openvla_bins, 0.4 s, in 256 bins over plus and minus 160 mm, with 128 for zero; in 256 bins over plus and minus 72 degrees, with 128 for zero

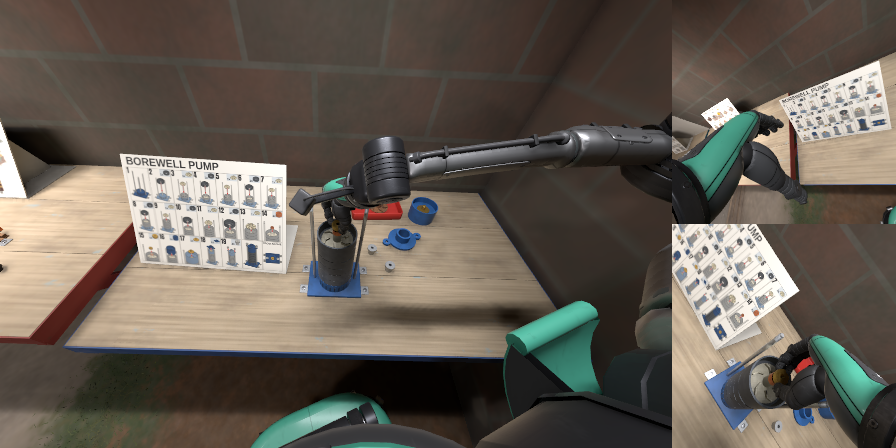R 4 0 471, 1 66 75, -41 -68 60, 17, tips 13 31 123, 24 62 125, 5 62 125, -10 42 56, -22 42 51. L -364 -76 189, -4 69 72, 34 69 -64, 96, tips 15 12 123, 21 -106 124, 4 -106 125, -13 -107 122, -28 -104 102. Base. Head -20 40. Camera 1308, 4 -69 -72

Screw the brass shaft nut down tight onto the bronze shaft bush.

129 128 129 125 187 188 4 128 128 128 128 128 128 128 128 128 128 128 128 128 128 128 128 128 128 128 128 128 255 128 128 128 128 128 128 128 128 128 128 128 128 128 128 128 128 128 128 128 128
